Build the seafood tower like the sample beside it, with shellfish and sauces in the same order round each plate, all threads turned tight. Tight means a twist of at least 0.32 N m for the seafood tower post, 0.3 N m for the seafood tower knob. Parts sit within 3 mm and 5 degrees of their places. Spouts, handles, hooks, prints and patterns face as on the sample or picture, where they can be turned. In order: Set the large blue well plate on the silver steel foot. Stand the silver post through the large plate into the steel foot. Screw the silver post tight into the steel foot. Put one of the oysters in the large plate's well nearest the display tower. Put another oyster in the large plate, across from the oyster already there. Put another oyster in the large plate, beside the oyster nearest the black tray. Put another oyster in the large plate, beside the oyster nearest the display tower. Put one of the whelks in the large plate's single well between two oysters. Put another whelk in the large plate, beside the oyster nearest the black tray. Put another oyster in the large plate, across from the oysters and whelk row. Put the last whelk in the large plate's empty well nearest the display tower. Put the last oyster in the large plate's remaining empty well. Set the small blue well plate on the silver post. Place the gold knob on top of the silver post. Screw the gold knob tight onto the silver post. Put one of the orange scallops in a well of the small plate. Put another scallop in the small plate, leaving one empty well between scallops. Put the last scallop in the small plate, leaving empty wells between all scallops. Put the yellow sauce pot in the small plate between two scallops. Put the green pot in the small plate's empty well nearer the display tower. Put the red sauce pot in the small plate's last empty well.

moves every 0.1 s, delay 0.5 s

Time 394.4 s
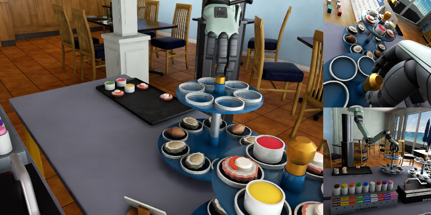C525 R542556433498600500502500400043t520525649i531587650m508587649r487548580e565535536

R500499501501473499500
R500499501501474500500
R500499500500477500500
R500500499500481500500
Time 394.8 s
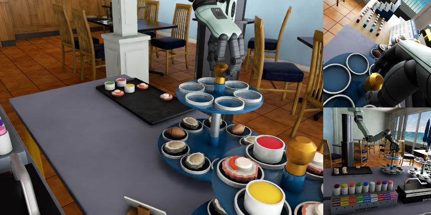C525 R542556433499600500557500418043t520525649i531587650m508587649r487548580e556525529

R500500500500484500500
R501499500500491500500
hold
hold
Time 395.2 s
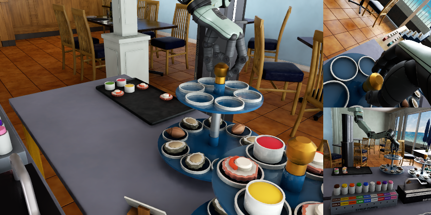C525 R542556433500600500584500446043t520525649i531587650m508587649r487548580e550510520

hold
R500500501500501500500t500502500i500499500m500499500
R500500501500503500500t500505500i500496500m500496500
R500500500500505500500t500505500
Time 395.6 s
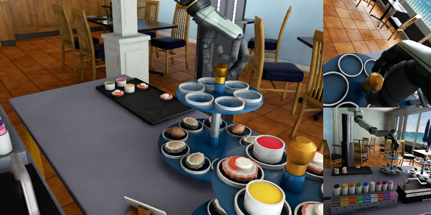C525 R542556433500600500596500472043t520525649i531587650m508587649r487548580e548497514

R500500500500507500500t500505500i500496500m500496500
R500500500500513500500t499500500i500496501m500496501
R500500500500518500500i500496500m500496500
R500500500500522500500i499501500m500495500
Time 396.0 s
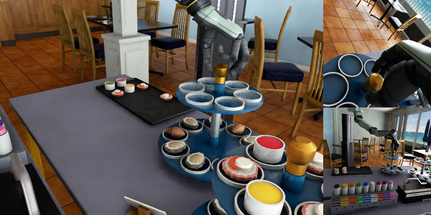C525 R542556433500600500596500471042t520526649i531586650m508587649r487548580e548498514

R500501500500525500500t502516497i499494498m500495498r500500499
R499501500500527500500t504531491i498487496m500489495r500500496
R499500500500527500500t505541485i498480494m499484492
R500500500499526500500r500500496
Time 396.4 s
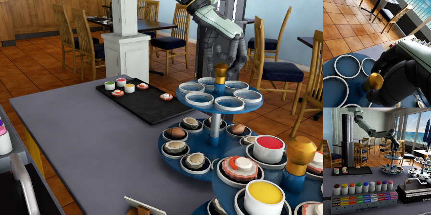C525 R542556433500600500590500456035t519528649i531582650m508582650r487548580e549505518

R501500499499526500500i497480494m499482493r500500497
R501500499500526500500r500500497
R500500499500526500500r500501497
R500500499500526501500t506538486r500501497
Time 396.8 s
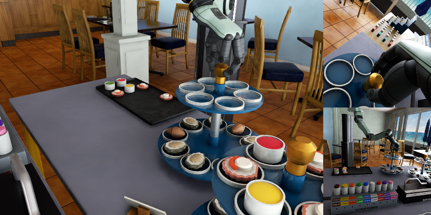C525 R541556433500600500566500425031t519531648i531581650m508581649r487548577e553520526

R500500499500526501500
R500500498500526500500r500501497
R500500498500525500500
R500500499500523501500
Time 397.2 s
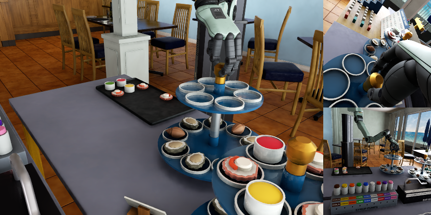C525 R542556433500600500536500407030t518531648i532581650m508580649r487548574e559530533

R500500499500520501500r500501498
R500500498500512501500
hold
hold
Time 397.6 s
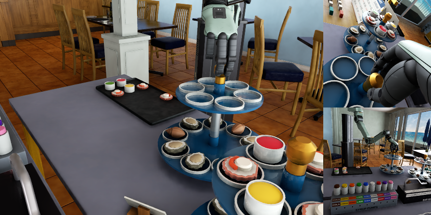C525 R542556433501600500491500400030t518531648i531580650m508580649r487550570e565536536

R499500498500504500500
R499500498500508500500
R499500498500514500500
R499500498501520500500
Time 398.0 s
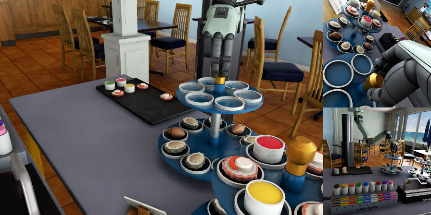C525 R542556433500600499468499405030t518531648i531580650m508580649r487551567e570538537

R499500498501526500500
R499500499500530501500
R499500499500531501500
R499500498501531500500
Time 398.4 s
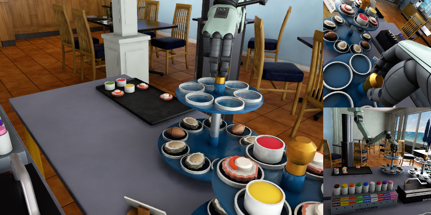C525 R542556433500600499459499409030t518531649i531580650m508580649r487551567e571538537

R499500498501531500500
R499500499501531501500
R499500499501531501500
R499500499501532500500
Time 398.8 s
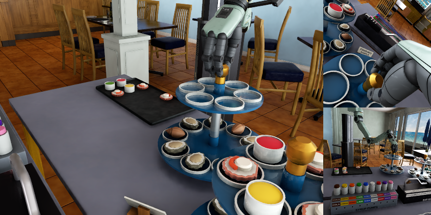C525 R542556433500600499426500433030t518531649i531580650m508580649r487551567e576536534

R498500499501532500500
R498500499501531500500
R498500499501526500500t508539485r500501500
R498500500501521500500
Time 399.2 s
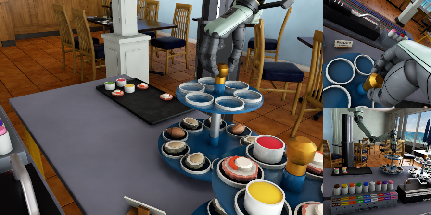C525 R542556433500600499403500475030t518531649i531580650m508580649r487551567e580530527

R498500500501512500500
hold
hold
R499500500500500500500
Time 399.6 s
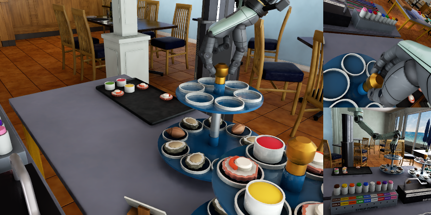C525 R542556433500600499402500522030t517531648i531580650m507580649r487551567e581518516

hold
hold
hold
R498500500501499500500t506533489i497483495m500485494
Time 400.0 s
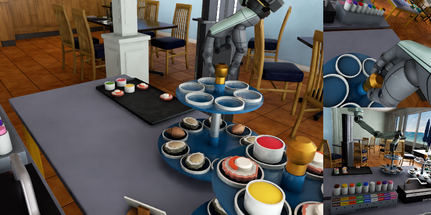C525 R542556433500600500407500536030t518531648i531580650m507580649r487552567e581510511

R498500499501497500500t503514497i499493498m500494498
R498500499501496500500t499500500i500501500m500500501
R498500500501495500500t500499500m500501500
R499500500501493500500i500501500
R499501500501490500500t500501499i500501500m500501499
R500500500500482500500t500500499i500503500m500503500
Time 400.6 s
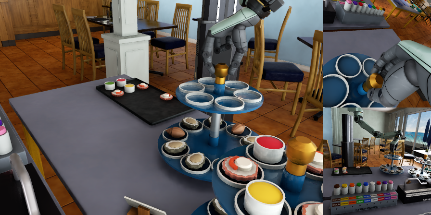C525 R542556433499600499407500536030t518531649i531580650m507580649r487552567e581510512

R500500501500474499500t501496499i500506500m500507500r500499502
R500500501500467500500t501496500m500508500r500498506
R499500501500463500500t501497500m501504500r500499506
R500501500500462500500t501500500m501500500r500499507
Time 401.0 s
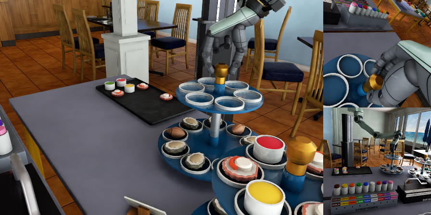C525 R541556433499600499405500530035t518527649i531581650m507581650r487552567e581513513

R500501500500462500500t500501500r500499506
R500501500500461500500r500498505
R500500500500461500500i499500500r500499503
R500500500500462499500
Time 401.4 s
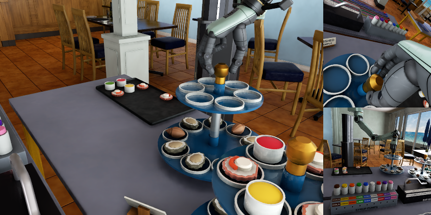C525 R541556433500600500400500491044t519524648i531587650m507587650r487551570e581525522

R500500500500462499500r500500501
R500500500500462499500
R500500500500462499500
R500500499500462499500
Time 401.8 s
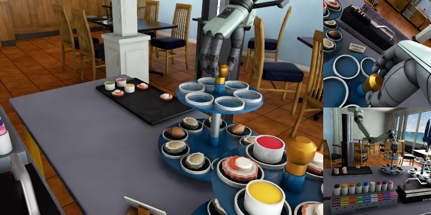C525 R541556433499600500423500437044t519524648i531588650m508588649r487549578e577535532

R500500499500462499500
R500501500500462498500
R500500500501462498500
R500500500501462499500
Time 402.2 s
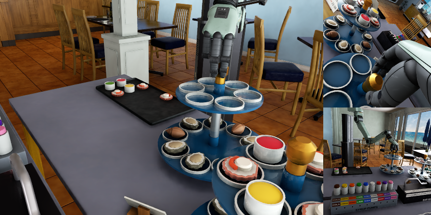C525 R542556433499600500471500404044t519524648i530588650m508587649r487548579e569537537

R500500500500464499500
R500499500500469499500
R500499501500473500500
R500499501501475500500
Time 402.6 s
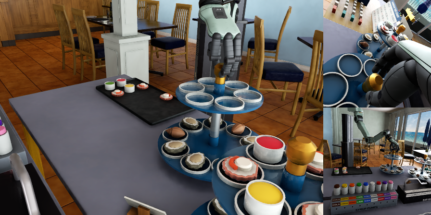C525 R542556433499600500529500404044t519524648i530588650m508587649r487548580e560532534

R500499500501477500500
R500499499500480500500
R500500500500484500500
R501499501500491500500
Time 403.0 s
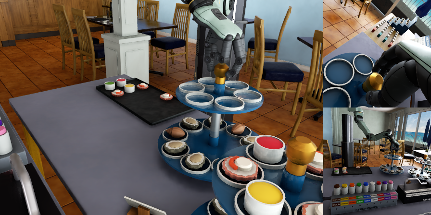C525 R542556433500600499575500434044t519524648i530588650m508587649r487548580e553518525

R501499501500497500500
R500500500
hold
hold
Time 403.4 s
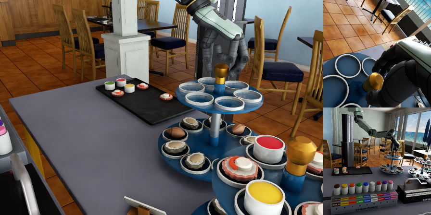C525 R542556433500600500593500464044t519524648i530588650m508587649r487548580e549503516

R500500500500502500500t500501500i500499500m500499500
R500500500500503500500t500504500i500495500m500496500
R500500500500505500500m500496500
R500499500500507500500t500504500i500495500m500496500
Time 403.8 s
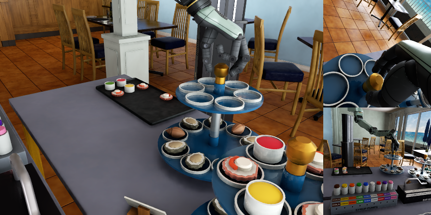C525 R542556433500600500596500472044t519524648i530588650m508587649r487548580e548497514

R500500501500512500500t500503500i500495500m500496500
R500500500500518500500t500503500i501500500m500496500
R500500500500523500500t501498500i500501500m500499500
R500501500500525500500t502513497i499493498m499495498r500500499
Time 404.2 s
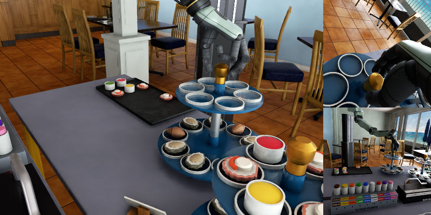C525 R542556433500600500595500470042t519525648i530586650m508586649r487548580e548499515

R500501501500526500500t503528492i498485496m499488495r500500496
R500500500499525500500t505538487i498480494m499483493
R500500500499519500500r500500496
R501500500500512500500t505537487i497480494m499483494r500500497
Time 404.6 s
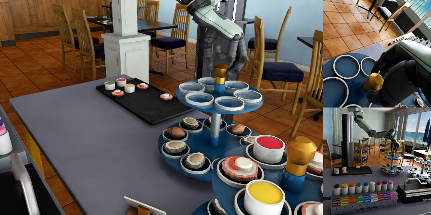C525 R542556433500600500588500453034t519528648i531582650m508582650r487548580e550509519

R501500499500509500500t504533489i497482495m499485495r500500497
R501500499500508500500t504527492i497485496m500488496r500501497
R500500499500508500500i498485496r500501497
R500500499500510500500t504527492i498486496r500501497
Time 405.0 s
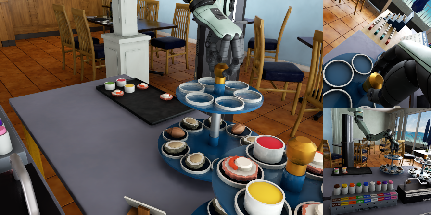C525 R541556433500600500563500422030t519531648i531581650m508580649r487548576e554523528

R500500500500516500500t504528492i498485496r500501497
R501500500500523500500t504532489i498483495m499486494r500501497
R501500500500526500500t504535488i497481495m499485494r500501498
R501500499500526500500t505537486i497481494m499484493r500502499
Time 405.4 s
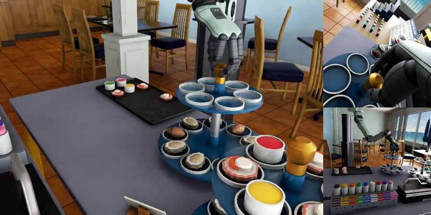C525 R542556433500600500549500413030t518531648i531581650m507580649r487549573e557527530

R500500499500526501500
R500500499500526501500
R500500499500524500500
R500500499500520500500
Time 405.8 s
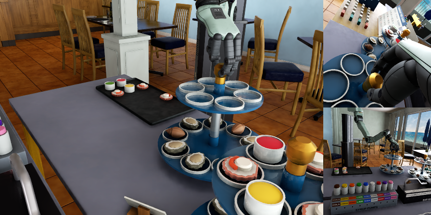C525 R541556433500600500526500404030t519530648i531581650m508580649r487550569e560532534

R500500499500511501500
hold
hold
R500500499500504500500
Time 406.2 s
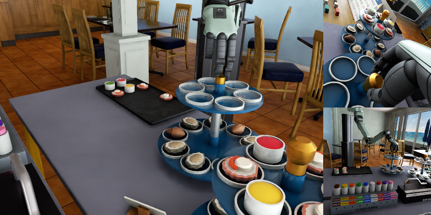C525 R542556433500600500486500401030t518531648i531580650m507579649r487552568e567536536

R500500499500509500500
R500500498500515500500
R500500498500520500500
R500500499500525501500
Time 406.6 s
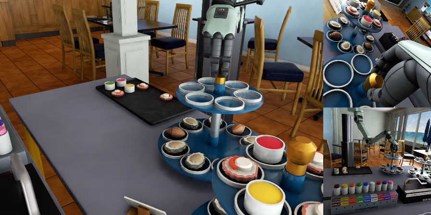C525 R542556433500600500468500405030t518531648i531580650m507579649r487552568e570537537

R500500499500530501500
R499500498501532500500
R499500498501531500500
R499500499500531501500
